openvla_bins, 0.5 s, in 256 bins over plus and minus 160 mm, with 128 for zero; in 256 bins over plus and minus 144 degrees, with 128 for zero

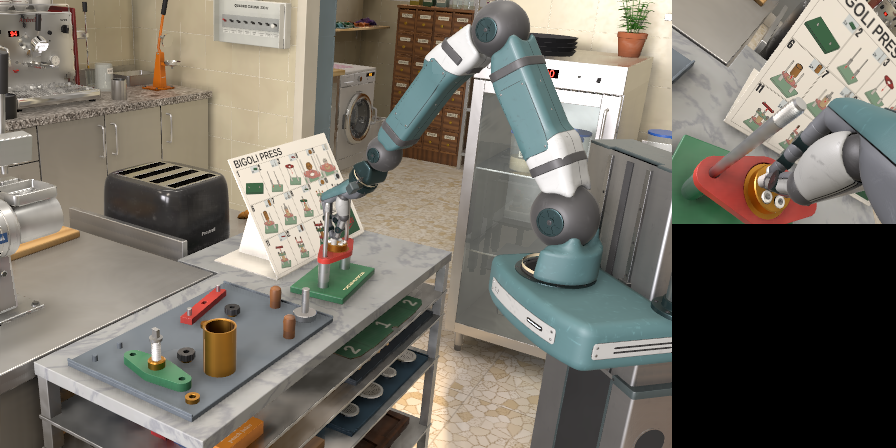R -3 20 1581, -6 94 33, -72 -27 64, 0, tips 15 40 124, 16 53 126, 6 44 74. Base. Camera 670, 6 -94 -33

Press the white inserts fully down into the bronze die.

130 142 131 128 128 128 0 128 132 127 128 124 127 128 128 124 128 128 128
